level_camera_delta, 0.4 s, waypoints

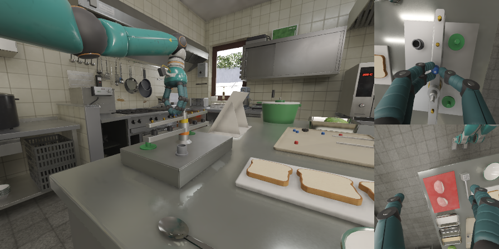R 519 -217 -219, 0 100 0, -71 0 71, 126, tips 0 -75 146, 12 74 147, -12 74 147. L -46 46 537, -4 98 -18, -82 7 57, 5, tips 0 12 145, 12 -11 146, -12 -9 147. Base. Head 45 10. Camera 227, 0 17 98, 100 0 0

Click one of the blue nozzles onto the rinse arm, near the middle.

R500500500 L498501498515500490495t500493497i500507497m500503499 B500500500
